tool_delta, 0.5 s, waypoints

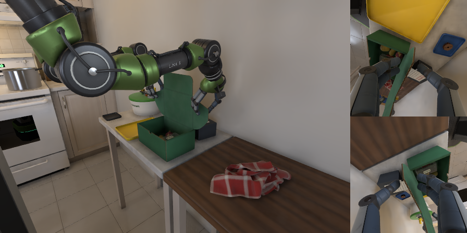R 107 236 671, -22 94 27, -92 -11 -37, 35, tips 0 -27 145, 12 25 147, -12 25 147. L -94 237 921, 21 94 -27, 56 11 82, 35, tips 0 27 146, 12 -25 146, -12 -26 146. Base. Camera 436, -1 36 93, 100 2 0

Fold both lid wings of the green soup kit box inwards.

R500500500500500500482t500510500i500490500m500490500 L500500500500500500483t500492499i500507500m500509500 B500500500
